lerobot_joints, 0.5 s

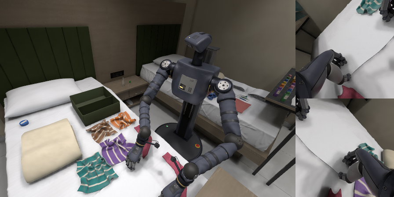R joints 47 1 -56 60 14 -61 42, 647 27 593, 0 0 -100, 99 16 0, 35, tips 15 21 124, 21 72 125, 4 72 125, -12 73 122, -27 75 109. L joints 45 37 -52 68 51 -46 9, 659 275 593, 0 0 -100, -97 26 0, 36, tips 15 -21 124, 21 -72 125, 4 -72 125, -12 -73 122, -27 -75 109. Torso joints 520. Base. Camera 998 371 1437, -64 -53 -56, -68 73 7
{"right_j1.pos": 46.9, "right_j2.pos": 1.3, "right_j3.pos": -56.2, "right_j4.pos": 60.1, "right_j5.pos": 14.3, "right_j6.pos": -60.8, "right_j7.pos": 42.3, "right_grip.pos": 37, "right_thumb_x.pos": 15.0, "right_thumb_y.pos": 21.5, "right_thumb_z.pos": 124.2, "right_index_x.pos": 21.0, "right_index_y.pos": 71.9, "right_index_z.pos": 125.5, "right_middle_x.pos": 4.1, "right_middle_y.pos": 71.8, "right_middle_z.pos": 125.0, "right_ring_x.pos": -12.4, "right_ring_y.pos": 72.7, "right_ring_z.pos": 121.7, "right_little_x.pos": -27.4, "right_little_y.pos": 74.8, "right_little_z.pos": 109.3, "left_j1.pos": 44.9, "left_j2.pos": 37.4, "left_j3.pos": -52.3, "left_j4.pos": 68.5, "left_j5.pos": 50.5, "left_j6.pos": -46.4, "left_j7.pos": 8.8, "left_grip.pos": 37, "left_thumb_x.pos": 15.1, "left_thumb_y.pos": -21.4, "left_thumb_z.pos": 124.2, "left_index_x.pos": 20.9, "left_index_y.pos": -72.1, "left_index_z.pos": 125.5, "left_middle_x.pos": 4.1, "left_middle_y.pos": -72.4, "left_middle_z.pos": 124.6, "left_ring_x.pos": -12.4, "left_ring_y.pos": -72.9, "left_ring_z.pos": 121.7, "left_little_x.pos": -27.4, "left_little_y.pos": -74.8, "left_little_z.pos": 109.3, "t1.pos": 520.4, "forward.pos": 0.0, "left.pos": 0.0, "turn_left.pos": 0.0}

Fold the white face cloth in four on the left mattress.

{"right_j1.pos": 46.9, "right_j2.pos": 1.3, "right_j3.pos": -56.2, "right_j4.pos": 59.8, "right_j5.pos": 14.3, "right_j6.pos": -60.7, "right_j7.pos": 42.3, "right_grip.pos": 19, "right_thumb_x.pos": 15.0, "right_thumb_y.pos": 29.8, "right_thumb_z.pos": 124.3, "right_index_x.pos": 21.1, "right_index_y.pos": 61.1, "right_index_z.pos": 125.4, "right_middle_x.pos": 4.1, "right_middle_y.pos": 63.1, "right_middle_z.pos": 125.2, "right_ring_x.pos": -12.4, "right_ring_y.pos": 62.4, "right_ring_z.pos": 121.7, "right_little_x.pos": -27.5, "right_little_y.pos": 64.5, "right_little_z.pos": 109.3, "left_j1.pos": 44.9, "left_j2.pos": 37.3, "left_j3.pos": -52.3, "left_j4.pos": 68.2, "left_j5.pos": 50.6, "left_j6.pos": -46.3, "left_j7.pos": 8.7, "left_grip.pos": 18, "left_thumb_x.pos": 15.1, "left_thumb_y.pos": -30.1, "left_thumb_z.pos": 124.7, "left_index_x.pos": 21.0, "left_index_y.pos": -61.4, "left_index_z.pos": 125.8, "left_middle_x.pos": 4.1, "left_middle_y.pos": -62.8, "left_middle_z.pos": 125.6, "left_ring_x.pos": -12.4, "left_ring_y.pos": -62.6, "left_ring_z.pos": 121.7, "left_little_x.pos": -27.5, "left_little_y.pos": -64.5, "left_little_z.pos": 109.3, "t1.pos": 520.3, "forward.pos": 0.0, "left.pos": 0.0, "turn_left.pos": 0.0}
